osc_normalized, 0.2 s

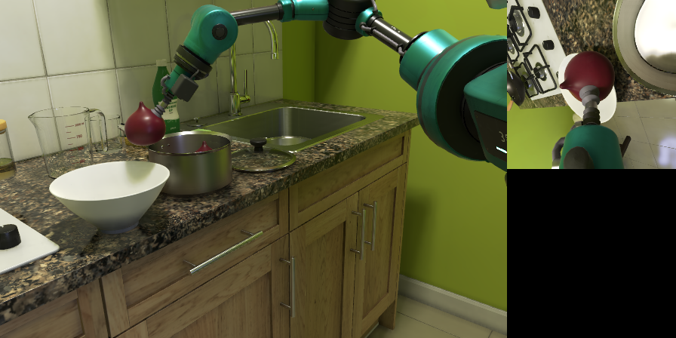R 575 -310 169, 61 3 -79, -69 -45 -56, 0. Camera 445 479 323, -5 -95 -32, -100 6 -3

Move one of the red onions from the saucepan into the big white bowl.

[0.034, 0.059, -0.003, 0.000, 0.000, -0.021, 1.00]
